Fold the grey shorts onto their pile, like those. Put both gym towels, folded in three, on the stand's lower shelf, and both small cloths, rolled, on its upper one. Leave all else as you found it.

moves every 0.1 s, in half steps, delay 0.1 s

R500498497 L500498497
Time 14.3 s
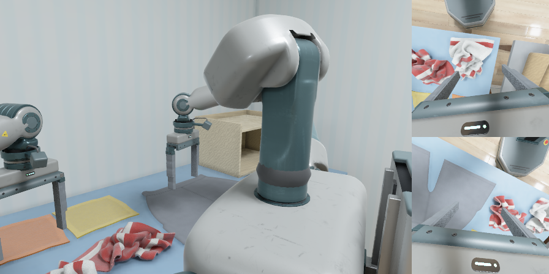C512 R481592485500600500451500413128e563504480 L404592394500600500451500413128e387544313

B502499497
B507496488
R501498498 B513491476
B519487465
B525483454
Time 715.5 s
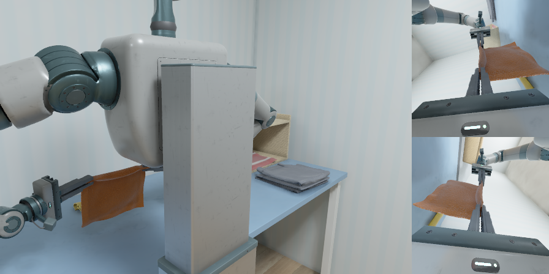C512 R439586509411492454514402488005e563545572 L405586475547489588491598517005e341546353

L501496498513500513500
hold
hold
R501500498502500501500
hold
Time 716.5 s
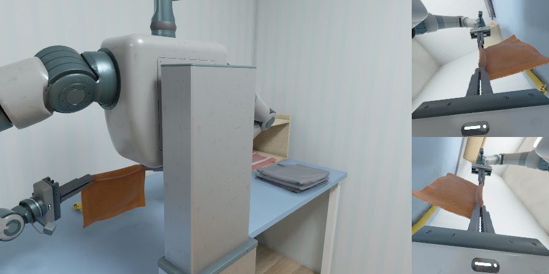C512 R439586509412489454522404481005e562546571 L405585475548486587483596524005e341547354

hold
hold
hold
hold
hold
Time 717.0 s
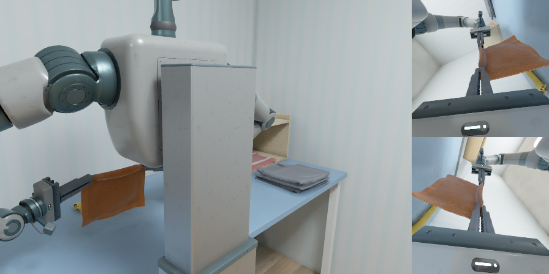C512 R439586509412489454522404481005e562546571 L405585475548486587483596524005e341547354

hold
hold
hold
hold
hold
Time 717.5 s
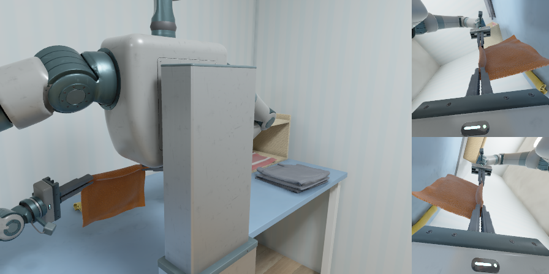C512 R439586509412489454522404481005e562546571 L405585475548486587483596524005e341547354

hold
hold
hold
hold
hold
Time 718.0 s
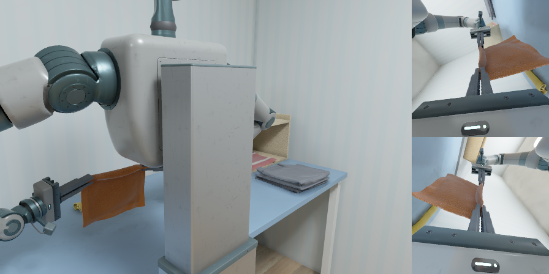C512 R439586509412489454522404481005e562546571 L405585475548486587483596524005e341547354

hold
hold
hold
hold
R503498500 L500498497
R504498501 L498498496
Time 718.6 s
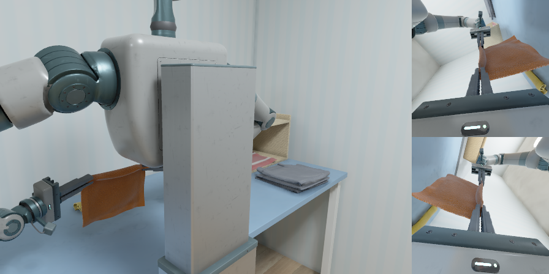C512 R439586509412489454522404481005e562546571 L405585475548486587483596524005e341547354

L497498495
R504498501
R504498501
hold
hold
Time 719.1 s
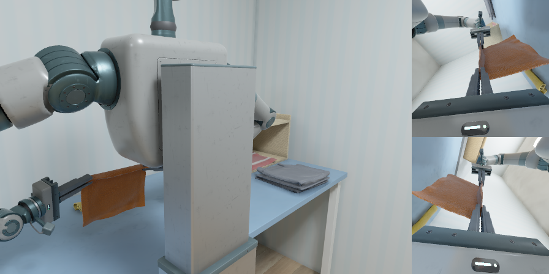C512 R440586510412489454522404481005e563546572 L404585475548486587483596524005e341547354

hold
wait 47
R502500501511500512500 L500500497511498512500
R502500501523500523500 L500500497523498523500
R502502501530500529500e484518500 L500500497530500529500
R502502501533500532500 L498500499533500532500
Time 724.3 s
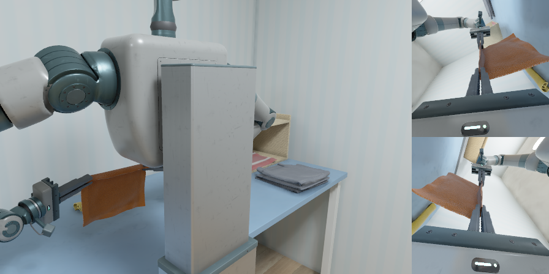C512 R440586510413487453527407476005e562547571 L404586475549485586479593529005e341548354

R502502501534500535500 L500502497535500533500
R503500500534500535500 L500502497537500534500
R503500500535502536500 L500502497534500535500
R503500500535502536500 L500500497534500535500
R503500500535500536500 L501500498535500533500
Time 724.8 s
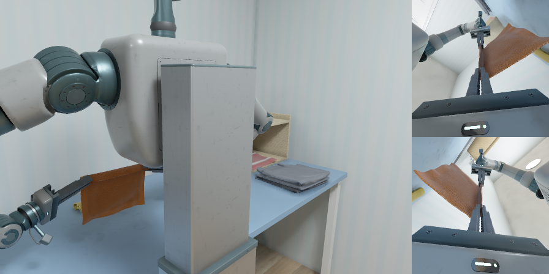C512 R439586510417479449546423456005e559551571 L404586475553477581459577549005e342552357

R503502500534500535500 L500502497537498534500
R503500500534500535500 L500502497537500534500
R502502501534500535500 L500502497535500533500e498512519
R503500500534500535500 L501500498535500533500
R503502500534500535500 L501500498534500535500
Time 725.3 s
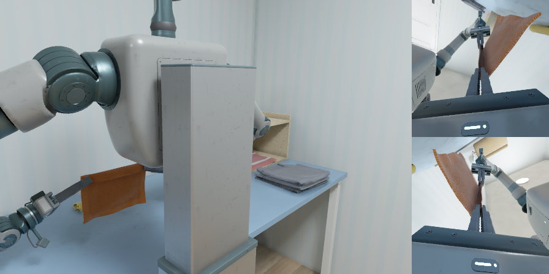C512 R439587510423472443562449441005e556555570 L404587475560471575443551565005e342555360

R503500500535500533500 L502500497534500535500
R503500500534500535500 L501500496534500535500
R501500498535500536500 L501500496535500533500
R501500498535500536500 L500502497535500533500
R503502500534502535500 L501502498535500533500
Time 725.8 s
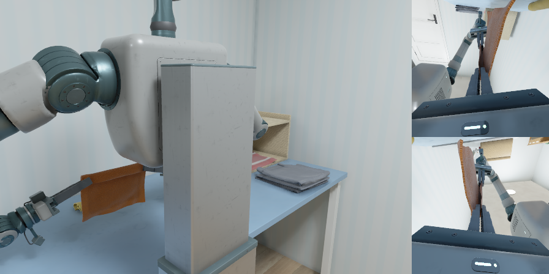C512 R439587510430469436571480432005e553558570 L404587475567470568435520573005e342557363

R503502500534500535500e483504505 L501502498535500533500
R503502500534500535500 L501500498535500533500
R503502500534500535500 L500500497535500533500
R503502500533500532500 L500502497534500535500
R503502500533500532500 L500502497534500535500
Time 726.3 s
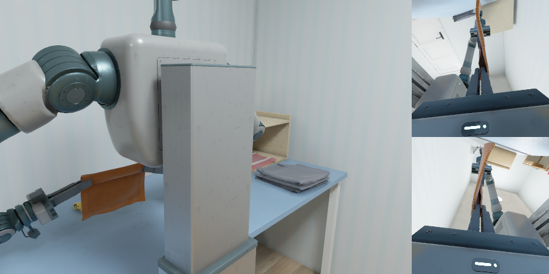C512 R439588510437469428571515431005e550559570 L404588475574470560434486574005e342559366

R503502500535500533500 L502502497534500535500
R503504500534500535500 L501504498535500533500
R501504498534500535500 L501504498535500533500e493498512
R501504498534500535500 L500506497535500533500
R501504498534500535500 L501506496533500532500
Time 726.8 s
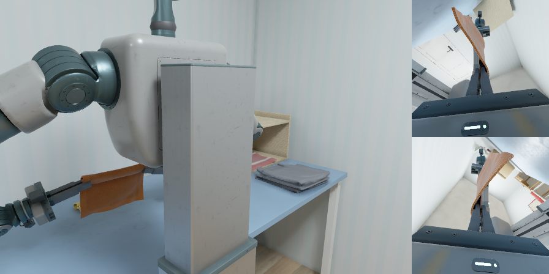C512 R439589510444473422564546439005e548560571 L404588475581475554441454566005e341559368

R503506500531500532500 L500506497532500531500
R503504500523500523500 L501504498523500523500
hold
hold
R503500500
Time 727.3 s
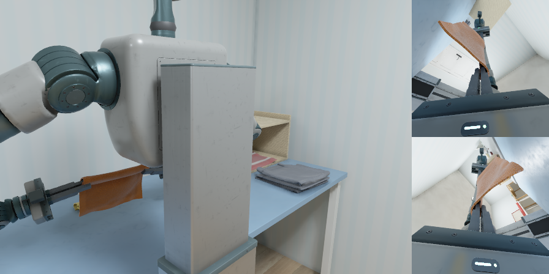C512 R439590510448478417553568449005e547560571 L404590475585481550452432555005e340559369

hold
hold
hold
hold
hold
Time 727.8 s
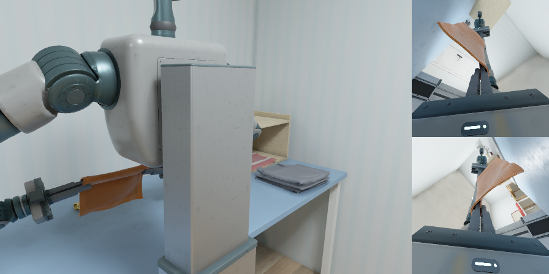C512 R439590510448478417552569450005e547560571 L404590475585481550452431555005e340559369

hold
R501502498511500512500 L501502496511500512500
R501506498523500523500 L501506496524500522500
R503510500532500531500 L501510496532500531500
R503512500533500532500e492494507 L501512498533500532500
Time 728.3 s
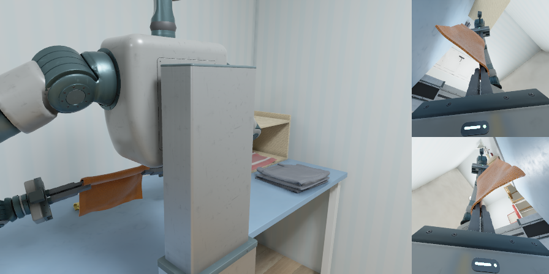C512 R439591510450481416547576455005e547561571 L404590475586484549457425550005e340559369

R504514498533500532500 L501514498532500533500
R504514498534500535500 L501514498534500535500
R504514498534500535500 L500514497534500535500
R503514500534500535500 L501514496534500535500
R501514498535500533500 L501514496534502535500
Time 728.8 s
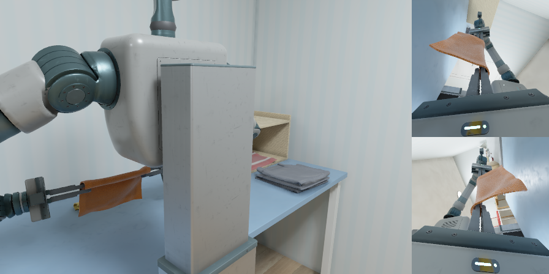C512 R440594510453490412527593475005e546560572 L404594475588494546478407530005e340558369

R504516498533500532500 L502514497535502533500
R504514498533500532500 L501514498533500532500
R503514500532500533500 L501516498533500532500
R503514500534498535500 L500514497532500533500e498492493
R501514498535498533500 L501514496532500533500e496490492
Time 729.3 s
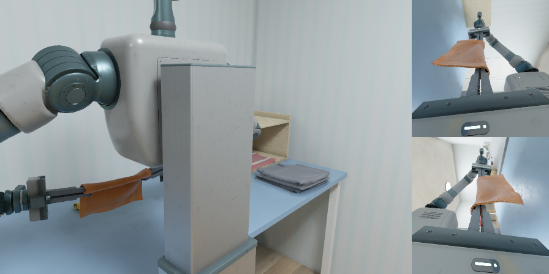C512 R440597510454500411504600498005e547559572 L404597475589503546501400506005e341558368

R501514498535500533500 L501514496534500535500
R502516497533500532500 L501516496534500535500
R504516498532500533500 L502516497532500533500
R504516498532500533500 L502514497532500533500
R504516498532500533500 L501516498533500532500
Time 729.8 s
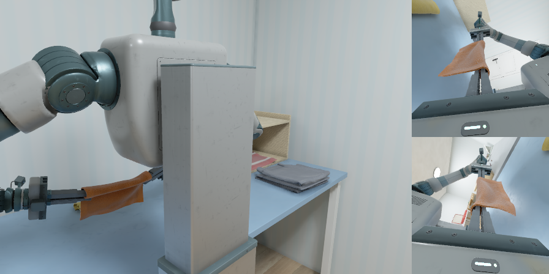C512 R440601510453511412481596522005e549559571 L405600475587514548524404483005e341557365

R503516500533500532500 L501516496533500532500
R503516500533500532500 L501518496533500532500
R504516498535500533500 L501516496532500533500
R504518498534500535500e514494496 L502518497532500533500
R504518498532500533500e514496496 L502518497534500535500
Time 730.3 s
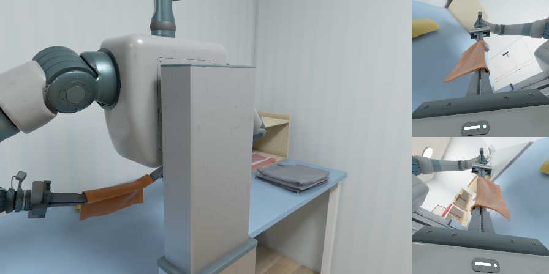C512 R440604509450520416460581543005e552558570 L405604474583522552545419462005e342557361

R504518498532500533500 L501518498534500535500
R503518500533500532500 L502518497532500533500
R503518500533500532500 L501518496532500533500
R502520497533500532500 L501518496532500533500
R502520497533500532500 L501518496533500532500
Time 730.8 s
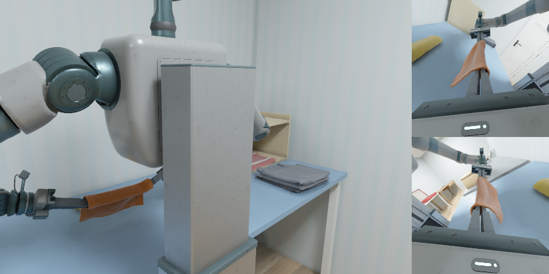C512 R441608509444526421444558559005e556558568 L405608474577528558562443446005e345557357

R504520498533500532500 L502520497533500532500
R504520498532500533500 L502522497532500533500
R504518498531500532500 L502520497531500532500
R504512498523500523500 L500512497523500523500
R501506498
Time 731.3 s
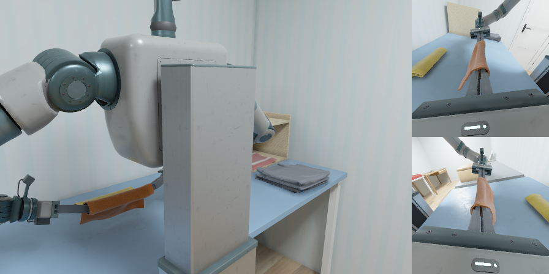C512 R441613509438530428434529569005e560559565 L406612474570531564571471436005e349559353

hold
L501500498
hold
R503498500
hold
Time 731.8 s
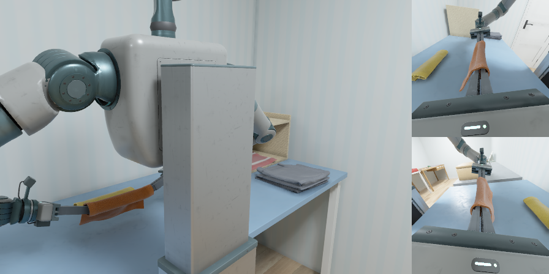C512 R441613509437530429433524570005e561560564 L405613474569531565572476435005e350560352

hold
hold
hold
hold
hold
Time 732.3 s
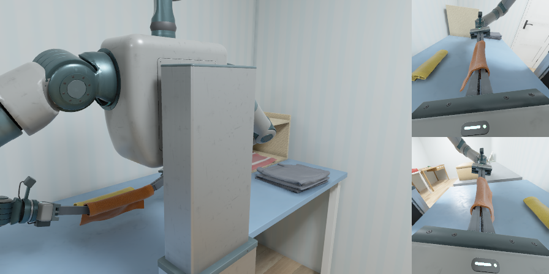C512 R441613509437530429433524570005e562560564 L406613474569531565572476435005e350560352

R509504492 L507502491
R517508485 L514508483
R519512482 L518512481
R517514485 L515516484
R509518492 L507520491
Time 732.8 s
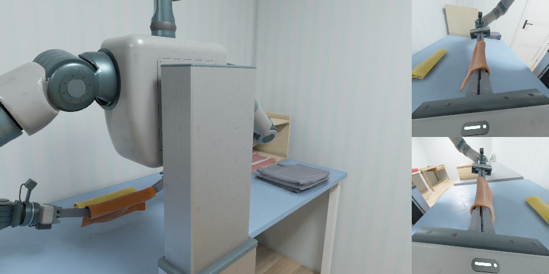C512 R443615507437530429433524570005e563560563 L408614472569531565572476435005e351560350

R502522497 L501522496
R496526505502500501500 L496526502502500501500e503510510
R493528509503500502500 L492528507e502514514
R490528513 L488526511502500504500e502516517
R486524514503500502500 L486522514502500504500
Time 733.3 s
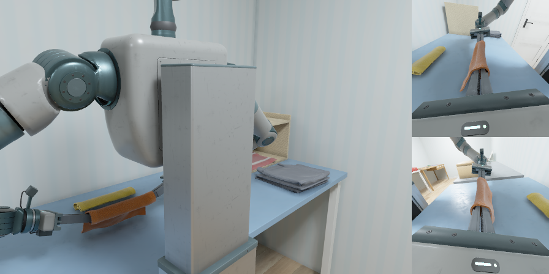C512 R443620507437530429433524570005e562563561 L407620472569530566572476435005e352562351

R482518519503500502500 L481518518
R478514524 L478514521503500502500
R476512527502500504500 L473512524504500501500
R473510527 L470510528
R472510529 L470510528504500501500
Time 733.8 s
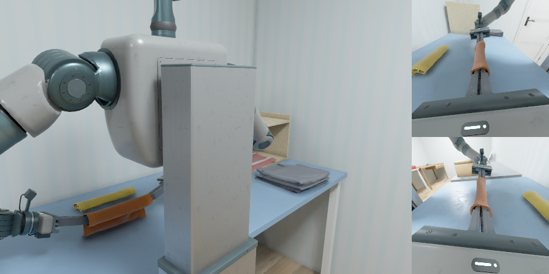C512 R438624511436530429432522570005e558567560 L403623476569530566572478434005e353566355

R472512529502500504500 L472512529504500501500
R473514530501500506500 L472514526504500501500
R475514528499500507500 L473514527506500499500
R474514526499502507500 L472514526507498501500
R474516526501502506500 L473514524507498501500
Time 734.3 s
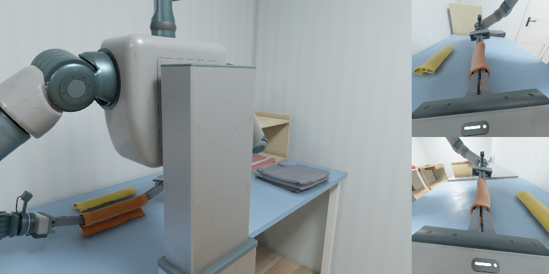C512 R432627517435527429431520570005e553571560 L397626482569528567572480434005e353571360

R474516526502500507500 L473516524506498502500
R477516525 L476516524506500502500
R477514525503500505500 L476516524506500502500
R478514524502500504500 L477516523506500502500
R480514522502502504500 L478514521
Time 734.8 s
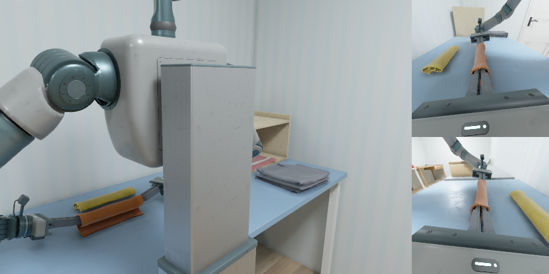C512 R427630523434525429431517570005e547576558 L391630488569525568572483433005e355575365

R481514521503502505500 L479514519505500504500
R482512519503502505500 L482510516505500504500
R485510516503500505500 L483510515505500504500
R487508513505500507500 L486506512505498504500
R488504511 L488506511505498507500
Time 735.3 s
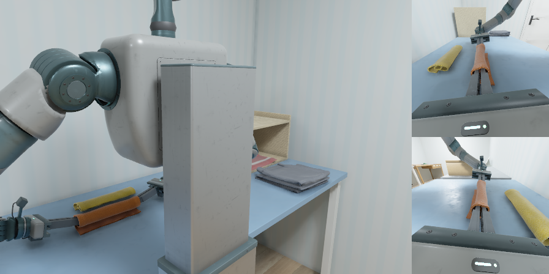C512 R423633527433524430431514571005e543579557 L387633492568524569573486433005e356578370

R494502508505500504500
hold
L498498499502500501500
hold
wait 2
R503498500512502507500 L501498498508500512500
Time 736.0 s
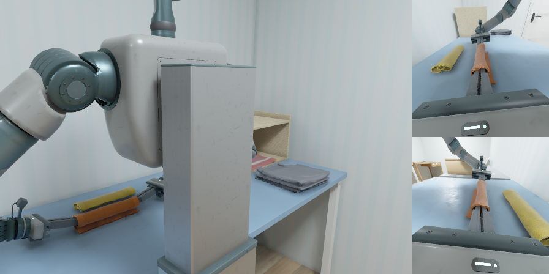C512 R421634528433524430430511571005e541580557 L386633493567524570573489433005e356579371

R503498500524502514500e517492501 L501498498514498524500
R503498500535502520500 L501498498519498533500
R503498500538502523500 L501498498521498537500
R502498501539500521500 L500498497523500539500
R500498500539500521500 L498498499523500539500e503492480
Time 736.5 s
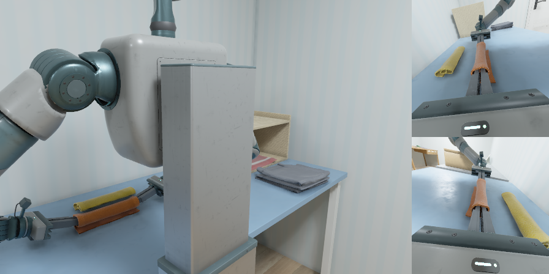C512 R422634528429529435431493572005e545578557 L386633493563528573574507433005e357579368

R500498500539500521500 L500498497520502539500
R503498500538498520500 L501498498520502539500
R503498500538498520500 L501498498520502539500
R502496501538498520500 L501498498520502539500
R501498498539496518500 L498498499520504539500
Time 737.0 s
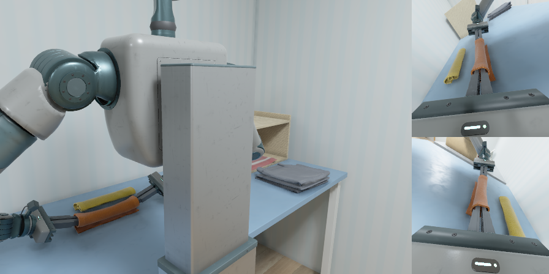C512 R421634528425535443434464566005e549577555 L386633493555533577567536436005e358577364

R500496500539496518500 L498496499518504538500
R500496500539494518500 L498496499518506538500
R502496501539494518500 L498496499517506539500
R502496501539492518500 L498496499517506539500
R502494501539492518500 L501494498517508539500
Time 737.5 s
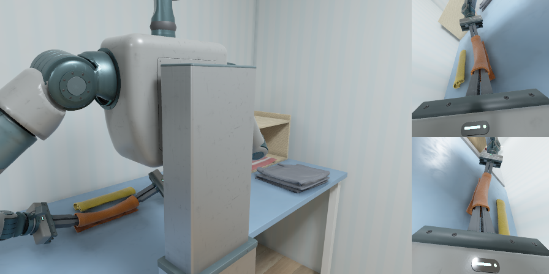C512 R421633528422539451438439550005e553577554 L386633493548537580552561440005e360577361

R502494501539492518500 L498494499518508538500
R502494501539492518500 L498494499518510538500
R502496501537490517500 L498496499518510538500
R502496501537490517500 L501496498518512538500
R502496501537488517500e506496502 L501496498518512538500
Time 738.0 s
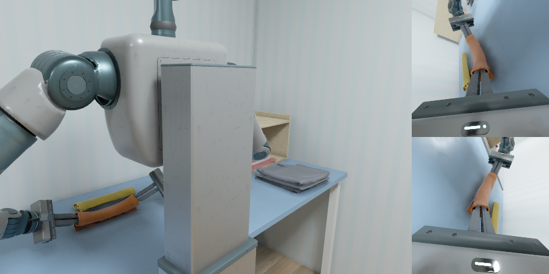C512 R421633528420541457445421527005e555576553 L386632494543539582529580447005e361577359

R502496501537488517500 L498496499520512536500
R502496501536486519500 L498496499518512535500
R502496501535486517500 L500496497518512535500
R502498501533486519500 L498496499518514535500
R503498500532488518500 L500498497518514532500
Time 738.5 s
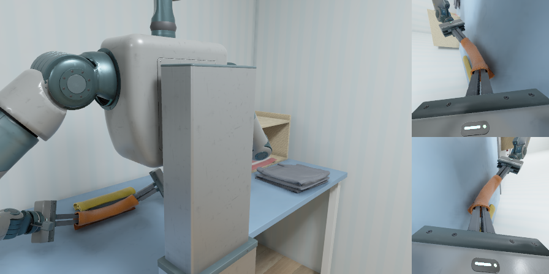C512 R421632529418541460455411501005e556577552 L386632494540538583503590457005e364579357

R503498500523490513500 L501498498513510523500
hold
L501498498503502505500
hold
hold
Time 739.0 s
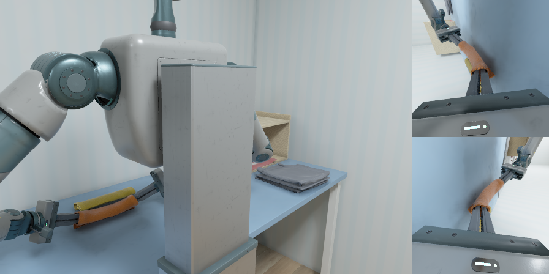C512 R421632528417540461463408485005e557578550 L386632494540537584487593465005e366580357

hold
hold
L500498497500500500509
hold
L500498497500500500510
L500500497500500500503
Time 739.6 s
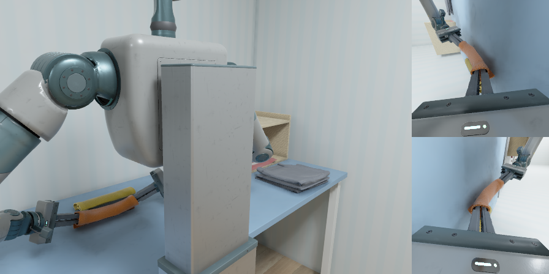C512 R421632528417540461463408485005e557578550 L386632494540537584487593465006e366580357

L501500498500500500496
hold
L500498497500500500505
L498496496
L496496492
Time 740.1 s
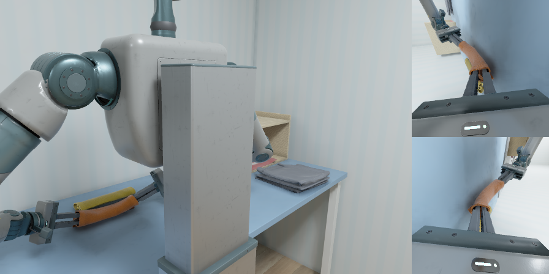C512 R421632529417540461463408485005e557578550 L386632494540537584487593465013e366581357

L495496491
L494496488
L494496488
L496496489
hold
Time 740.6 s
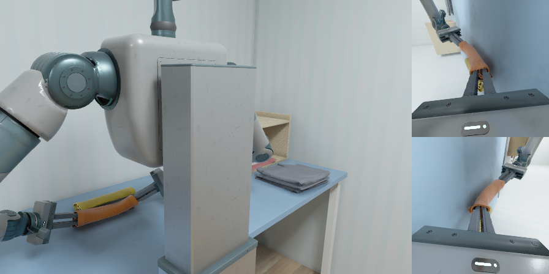C512 R421632529417540461463408485005e557578550 L385631492540537584487593465013e366580356

hold
hold
hold
hold
L501498498500500500496
hold
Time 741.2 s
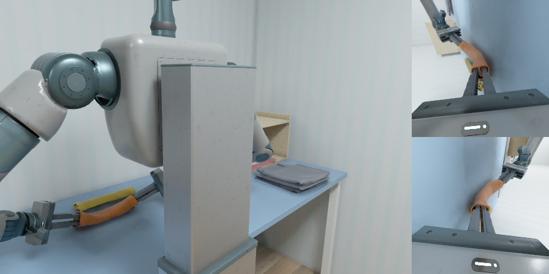C512 R421632529417540461463408485005e557578550 L384631492540537584487593465012e366579355

L501498498500500500497
hold
hold
hold
L501500498500500500497
hold
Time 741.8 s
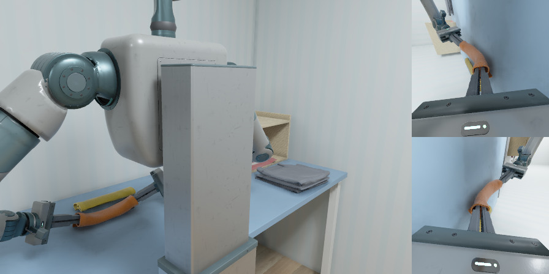C512 R421632529417540461463408485005e557578550 L384631492540537584487593465004e366579355

hold
L500498500500500500504
hold
hold
L501498498
hold
